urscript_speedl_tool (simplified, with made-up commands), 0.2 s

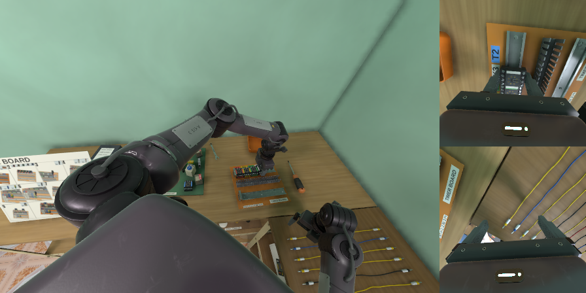R 331 652 125, 0 100 0, 73 0 -68, 110. L 226 683 442, 0 100 0, 14 0 -99, 51. Base. Head 43 48. Camera 712, 0 75 67, 100 0 0

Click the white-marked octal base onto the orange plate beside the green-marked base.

right: speedl(in_tool([0.000, 0.000, 0.000, 0.00, 0.00, 0.00]), a=5)
right: rq_move(0)
left: speedl(in_tool([0.004, -0.002, -0.016, 0.00, 0.00, 0.00]), a=5)
left: rq_move(159)
set_base([0.000, 0.000, 0.00])
set_head([0.00, 0.00])
